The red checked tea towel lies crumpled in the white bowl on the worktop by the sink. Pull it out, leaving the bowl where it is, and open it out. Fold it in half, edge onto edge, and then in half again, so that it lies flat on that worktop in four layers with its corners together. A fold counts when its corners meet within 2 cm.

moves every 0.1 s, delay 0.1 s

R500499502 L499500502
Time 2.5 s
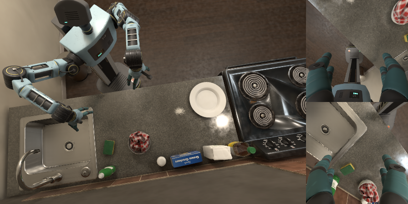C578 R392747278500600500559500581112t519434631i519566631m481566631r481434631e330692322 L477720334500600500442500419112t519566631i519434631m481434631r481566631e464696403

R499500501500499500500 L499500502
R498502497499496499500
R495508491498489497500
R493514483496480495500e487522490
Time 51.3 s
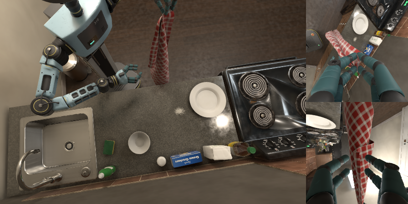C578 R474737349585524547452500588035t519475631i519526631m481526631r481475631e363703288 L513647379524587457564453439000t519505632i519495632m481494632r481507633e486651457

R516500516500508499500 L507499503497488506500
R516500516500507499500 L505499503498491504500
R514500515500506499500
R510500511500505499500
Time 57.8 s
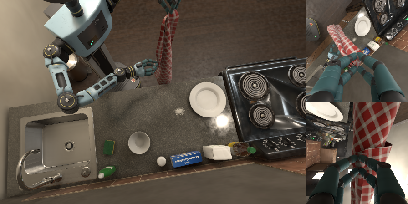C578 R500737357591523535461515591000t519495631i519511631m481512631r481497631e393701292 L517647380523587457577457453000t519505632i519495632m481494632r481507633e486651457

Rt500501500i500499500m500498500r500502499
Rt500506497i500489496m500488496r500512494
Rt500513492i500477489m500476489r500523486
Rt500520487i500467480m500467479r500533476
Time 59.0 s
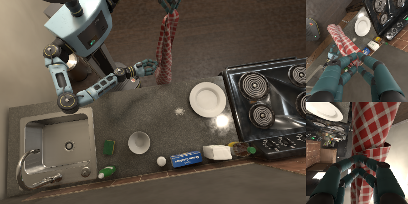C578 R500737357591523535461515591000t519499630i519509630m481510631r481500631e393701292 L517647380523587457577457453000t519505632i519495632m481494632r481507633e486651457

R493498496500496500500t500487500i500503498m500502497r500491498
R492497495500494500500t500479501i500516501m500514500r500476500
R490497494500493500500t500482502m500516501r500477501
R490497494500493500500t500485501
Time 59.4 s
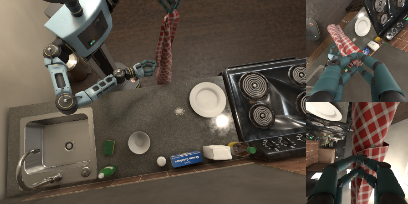C578 R499736356589523539458515589005t519490629i519510629m481511629r481493629e391701291 L517647380523587457577457453000t519505632i519495632m481494632r481507633e486651457

R490497494500493500500t500493501
R491497494500493500500
R491497495500492500500
R491497495500493499500i500501500
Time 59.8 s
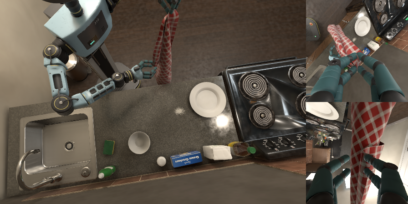C578 R496735354586523546450515586032t519475631i519524631m481525631r481476631e386702290 L517647380523587457577457453000t519505632i519495632m481494632r481507633e486651457

R492497496500494499500
R493498496500495500500
R495498498
hold
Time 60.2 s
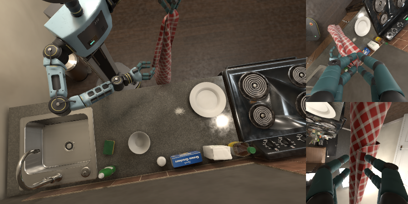C578 R493735353582522552444515582034t519475631i519525631m481525631r481475631e382704289 L517647380523587457577457453000t519505632i519495632m481494632r481507633e486651457

hold
hold
hold
hold
hold
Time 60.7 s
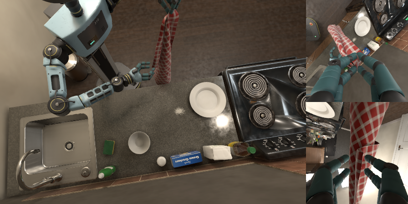C578 R493735352582523553443515581034t519475631i519525631m481525631r481475631e382703289 L517647380523587457577457453000t519505632i519495632m481494632r481507633e486651457

hold
hold
hold
hold
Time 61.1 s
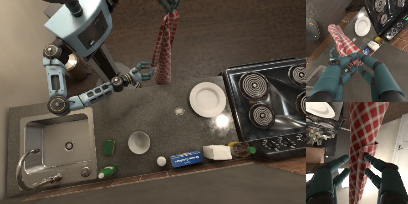C578 R493735352582523553443515581034t519475631i519525631m481525631r481475631e382703289 L517647380523587457577457453000t519505632i519495632m481494632r481507633e486651457

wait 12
R500500503
R501501506
R504502510
R506502511
R508502511
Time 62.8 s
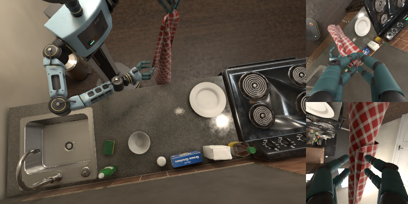C578 R493735354582523553443515581034t519475631i519525631m481525631r481475631e383704289 L517647380523587457577457453000t519505632i519495632m481494632r481507633e486651457

R509502510
R509502509
R510502508
R509501505
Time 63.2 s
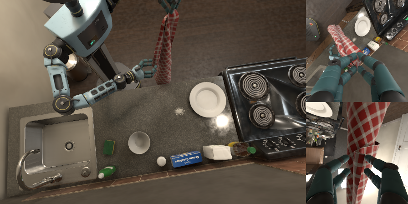C578 R496736357582523553443515581034t519475631i519525631m481525631r481475631e387704290 L517647380523587457577457453000t519505632i519495632m481494632r481507633e486651457

R508500503
R507499499
R505499496
R504499494
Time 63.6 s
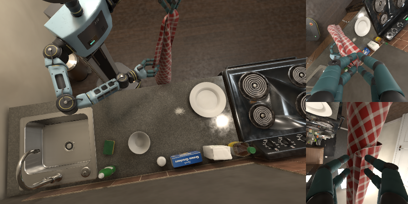C578 R500736358582523553443515581034t519475631i519525631m481525631r481475631e391704291 L517647380523587457577457453000t519505632i519495632m481494632r481507633e486651457

R503499495
hold
R500499499
hold
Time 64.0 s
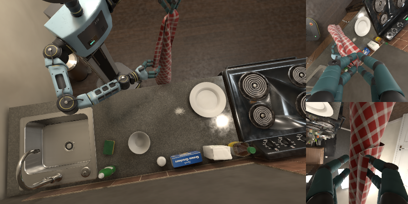C578 R501736356582523553443515581034t519475631i519525631m481525631r481475631e391705291 L517647380523587457577457453000t519505632i519495632m481494632r481507633e486651457

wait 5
Rt500502500i500499500m500499500r500501500
Rt500506500i500495500m500496500r500505500
hold
Rt500506500i500495500m500496500r500505500
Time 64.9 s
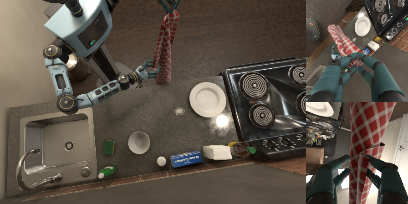C578 R501736356582523553443515581028t519478631i519523631m481523631r481477631e391705291 L517647380523587457577457453000t519505632i519495632m481494632r481507633e486651457

Rt500506500i500495500m500496500r500505500
Rt500506500i500495500m500496500r500505500
Rt500506500i500495500m500496500r500505500
Rt500506500i500495500m500496500r500505500
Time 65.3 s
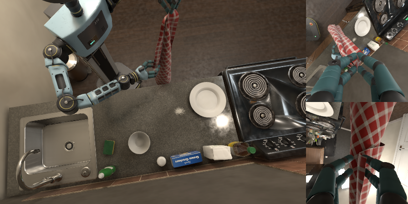C578 R501736356582523553443515581016t519485631i519517631m481519631r481483631e391705291 L517647380523587457577457453000t519505632i519495632m481494632r481507633e486651457

Rt500506500i500495500m500496500r500505500
Rt500506500i500495500m500496500r500505500
Rt500506500i500495500m500496500r500505500
Rt500506500i500495500m500496500r500505500
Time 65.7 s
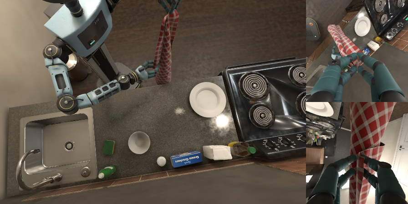C578 R501736356582523553443515581003t519492631i519512631m481515631r481488631e391705291 L517647380523587457577457453000t519505632i519495632m481494632r481507633e486651457

Rt500506500i500495500m500496500r500505500
Rt500506499i500494500m500501500r500505500
Ri500493499r500505500
Rt500503499i500497499r500505500
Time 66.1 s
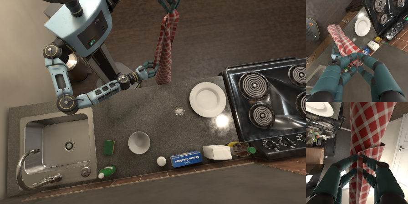C578 R501736356582523553443515581000t519495633i519511633m481512631r481494631e391705291 L517647380523587457577457453000t519505632i519495632m481494632r481507633e486651457

Rr500505500
Rt500510495i500488494m500492497r500507496
Rt500518490i500474486m500478490r500519488
Rt500526484i500463476m500467481r500529478
Rt500527483i500462474m500466479r500531476
hold
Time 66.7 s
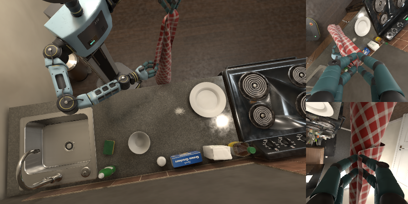C578 R501736356582523553443515581000t519496632i519510632m481512630r481497631e391705291 L517647380523587457577457453000t519505632i519495632m481494632r481507633e486651457

R499499501
hold
Rr500531476
hold
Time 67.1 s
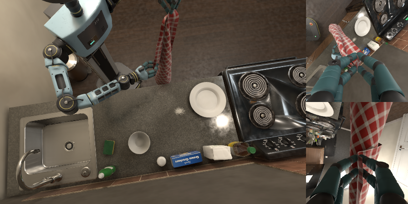C578 R501736356582523553443515581000t518496632i519510632m481512630r481497631e391705291 L517647380523587457577457453000t519505632i519495632m481494632r481507633e486651457

hold
hold
Rt501526483
hold
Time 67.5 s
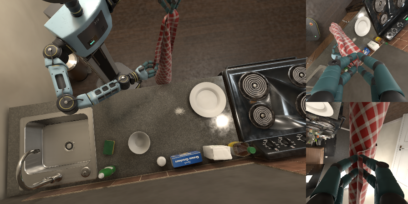C578 R501736356582523553443515581000t518496632i519510632m481512630r481497631e391705291 L517647380523587457577457453000t519505632i519495632m481494632r481507633e486651457

hold
hold
hold
hold
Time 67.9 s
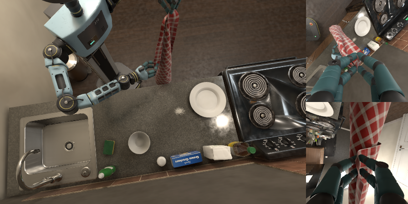C578 R501736356582523553443515581000t517499631i519510632m481512631r481498630e391705291 L517647380523587457577457453000t519505632i519495632m481494632r481507633e486651457

hold
hold
hold
hold
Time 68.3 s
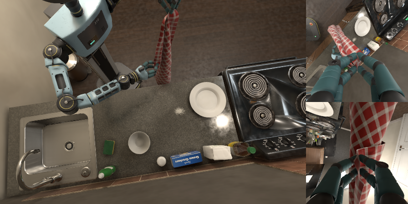C578 R501736356582523553443515581000t517499631i519510632m481512631r481498630e391705291 L517647380523587457577457453000t519505632i519495632m481494632r481507633e486651457

hold
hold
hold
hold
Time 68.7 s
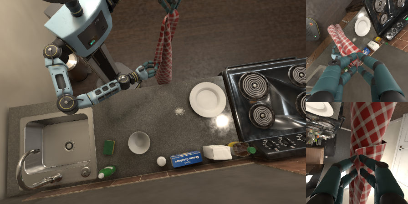C578 R501736356582523553443515581000t517499631i519510632m481512631r481498630e391705291 L517647380523587457577457453000t519505632i519495632m481494632r481507633e486651457

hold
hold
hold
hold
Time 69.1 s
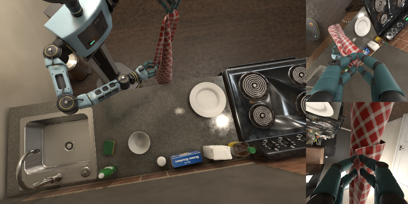C578 R501736356582523553443515581000t517499631i519510632m481512631r481498630e391705291 L517647380523587457577457453000t519505632i519495632m481494632r481507633e486651457

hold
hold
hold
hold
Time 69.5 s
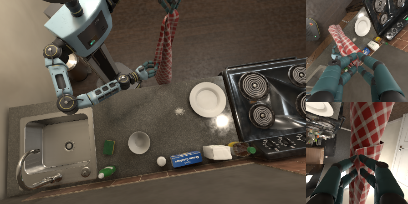C578 R501736356582523553443515581000t517499631i519510632m481512631r481498630e391705291 L517647380523587457577457453000t519505632i519495632m481494632r481507633e486651457

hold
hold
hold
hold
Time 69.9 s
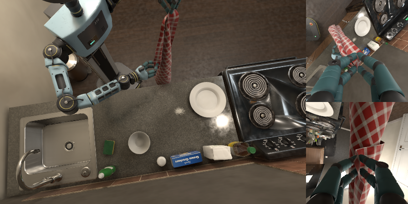C578 R501736356582523553443515581000t517499631i519510632m481512631r481498630e391705291 L517647380523587457577457453000t519505632i519495632m481494632r481507633e486651457

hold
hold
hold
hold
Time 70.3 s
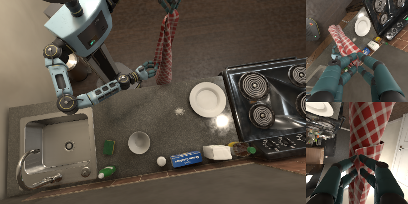C578 R501736356582523553443515581000t517499631i519510632m481512631r481498630e391705291 L517647380523587457577457453000t519505632i519495632m481494632r481507633e486651457

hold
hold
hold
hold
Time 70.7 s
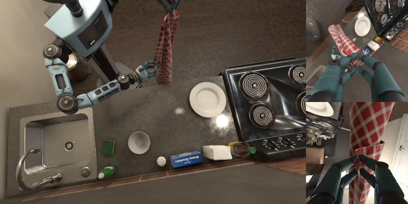C578 R501736356582523553443515581000t517499631i519510632m481512631r481498630e391705291 L517647380523587457577457453000t519505632i519495632m481494632r481507633e486651457

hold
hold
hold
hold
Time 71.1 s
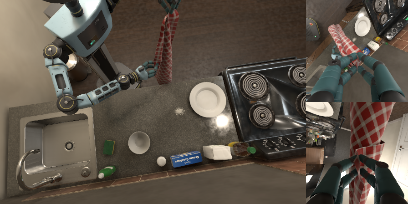C578 R501736356582523553443515581000t517499631i519510632m481512631r481498630e391705291 L517647380523587457577457453000t519505632i519495632m481494632r481507633e486651457

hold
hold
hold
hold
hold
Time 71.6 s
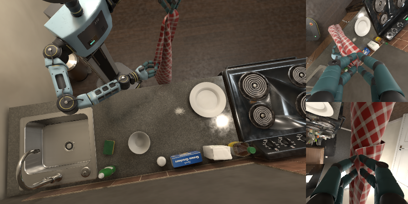C578 R501736356582523553443515581000t517499631i519510632m481512631r481498630e391705291 L517647380523587457577457453000t519505632i519495632m481494632r481507633e486651457

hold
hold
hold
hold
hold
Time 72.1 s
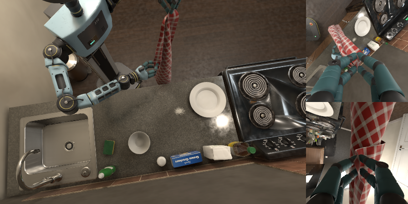C578 R501736356582523553443515581000t517499631i519510632m481512631r481498630e391705291 L517647380523587457577457453000t519505632i519495632m481494632r481507633e486651457

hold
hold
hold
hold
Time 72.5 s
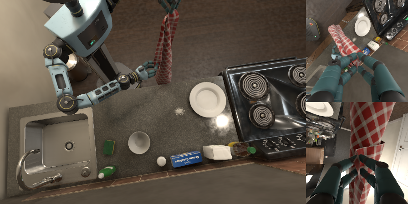C578 R501736356582523553443515581000t517499631i519510632m481512631r481498630e391705291 L517647380523587457577457453000t519505632i519495632m481494632r481507633e486651457

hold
R491495495499503503500 L501502500499502499500
R483490488498508507500 L503506498499504498500
R470483479497514513500 L507511497498507496500
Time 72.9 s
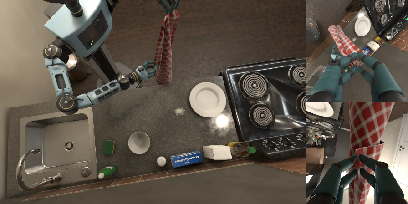C578 R501736356582523553444514581000t517499631i519510632m481512631r481498630e391704291 L517647380523587457577456453000t519505632i519495632m481494632r481507633e486651457

R462478472496518518500 L509515495497509495500
R457474468494519520500 L509516494496510494500
R457472467494518520500 L508516493496510494500
R465475472494514516500e468423541 L505513493497508495500
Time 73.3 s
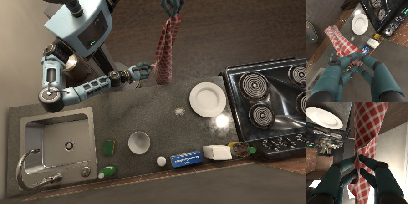C578 R490730348584539538456510589000t518499630i519510632m481512631r481498630e383677293 L520651378524585453570451448000t519505632i519495632m481494632r481507633e489655460

R474479479495510511500e473451531 L502509494498506497500
R480484485496506508500e477476517 L500507494499504498500
R483485488496504506500e478490507 L500506493499503499500
R482485489496504506500e476496503 L500506492499503498500
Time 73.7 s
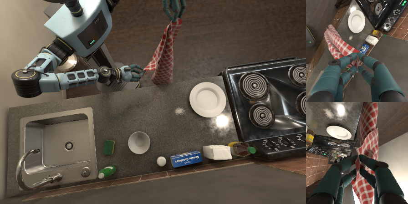C578 R481723339581553524467509594000t518499630i519510632m481512631r481498630e372657304 L522655376523583449563447444000t519505632i519495632m481494632r481507633e492658461

R475479486495505509500e468502501 L500508491498505497500
R468474484494505511500e461513495 L500511490498506496500
R461470483493505514500e459523490 L500513489498507496500
R459469482493505514500e464528488 L500514487498507496500
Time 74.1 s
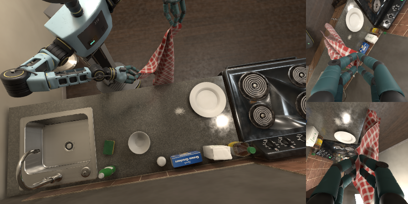C578 R474717334578561515472512595000t518499630i519510632m481512631r481498630e361658304 L522658373523581446559444441000t519505632i519495632m481494632r481507633e493659462

R460468479493506515500e472526490 L501515486498507496500
R461468478493507514500e479523492 L501515484497508496500
R461467480494507514500e485519494 L500514482497508496500
R461466483495506513500e489516495 L498512479497509495500
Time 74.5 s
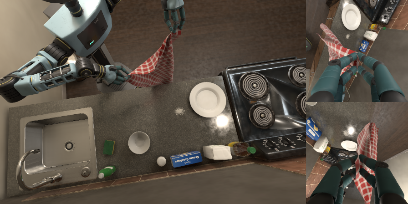C578 R460707327568573506475516596000t518499630i519510632m481512631r481498630e350667300 L523663368522579443551441438000t519505632i519494632m481494632r481507633e495662461

R461466487497505513500e494512496 L495510474497509495500
R461466489498505513500e497509497 L493509469497510494500
R461465490499505512500e500506497 L492508466496510494500
R462465490500505512500e503503498 L492508465496511494500
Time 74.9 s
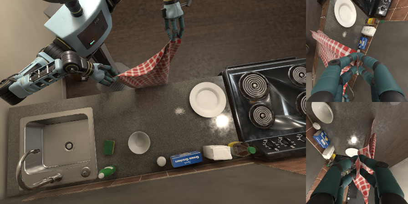C578 R448696322557582499478517596000t518499630i519510632m481512631r481498630e347672299 L522667359520576438541436435000t519505632i519494632m481494632r481507633e496663458

R462465491500504512500e505500498 L493507465496511494500
R463466492500504512500e506498499 L493507465496511494500
R464469493500504511500 L493506467496510494500
R467472495500504510500 L492506469496510495500
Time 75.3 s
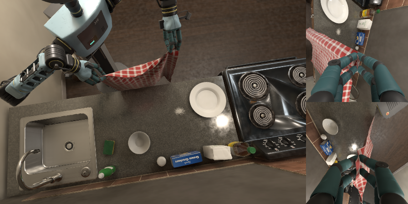C578 R435685318545589496480514597000t518499630i519510632m481512631r481498630e347673298 L520670347517572433528431433000t519505632i519494632m481494632r481507633e497664451

R470477496500503508500 L491504471496510495500
R474481498499503506500 L491503474497509495500
R479486499499502504500 L492501479497507495500
R484489500499502503500 L494501485498506496500
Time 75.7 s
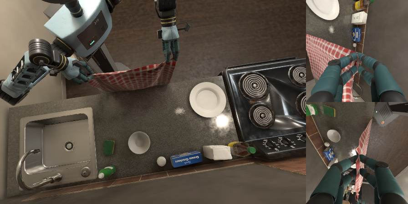C578 R424677316536593495482512598000t518499630i519510632m481512631r481498630e347672299 L517671336513569429517428433000t518505632i519494632m481494632r481507633e497666444

R490493501500501502500 L496500492
L498500497
hold
hold
